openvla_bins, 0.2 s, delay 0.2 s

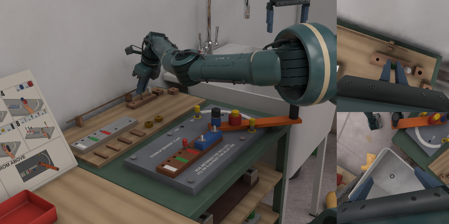R 390 -282 1306, 5 90 42, -97 15 -21, 110. L -102 -83 1465, -29 75 60, 53 -39 75, 12. Base. Camera 581, -5 -90 -42

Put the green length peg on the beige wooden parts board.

128 128 128 128 128 128 255 128 128 128 128 128 128 1 128 128 128
